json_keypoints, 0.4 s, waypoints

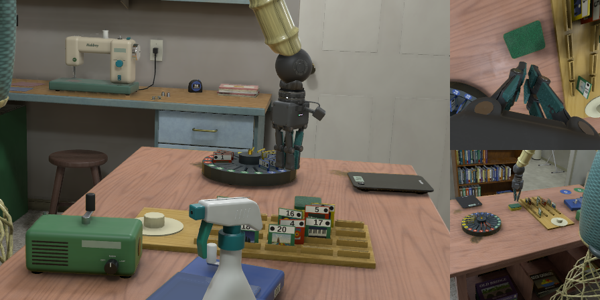R 794 -300 885, 1 1 -100, -91 -42 -1, 8. Base. Camera -16 -1784 1271, 39 90 -21, 92 -39 4
{"arm": {"points": [793.8, -301.2, 1004.9, 807.1, -294.5, 885.1, 781.7, -306.4, 884.9]}, "base": [0.0, 0.0, 0.000]}

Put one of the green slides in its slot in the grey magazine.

{"arm": {"points": [753.7, -446.2, 1003.4, 765.9, -437.4, 883.4, 742.9, -455.0, 883.3]}}
